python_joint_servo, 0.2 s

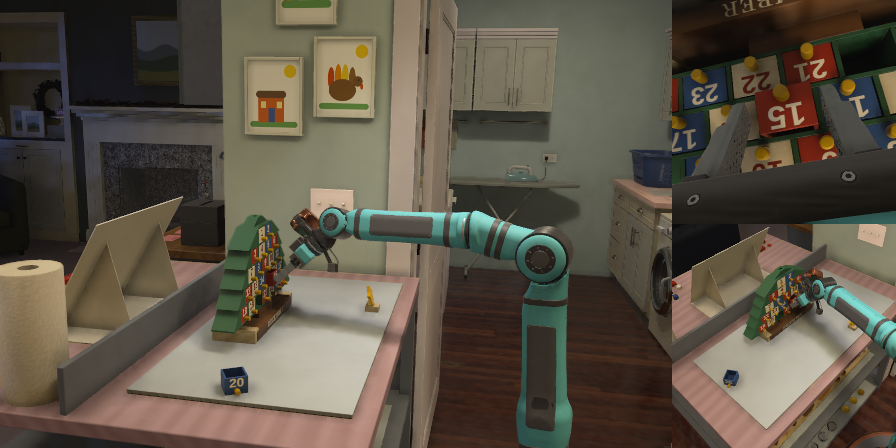R joints 8 -3 95 15 44 -22, 783 -62 143, 70 8 -71, -12 99 0, 58. Base. Camera 71 1576 638, 31 -93 -19, -95 -32 2
arm.servo_j([0.141, -0.044, 1.662, 0.263, 0.769, -0.377])
arm.gripper.move(0.058)
base.move(0.000, 0.000, 0.000)

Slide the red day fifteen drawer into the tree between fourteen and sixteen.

arm.servo_j([0.142, -0.042, 1.661, 0.263, 0.770, -0.377])
arm.gripper.move(0.021)
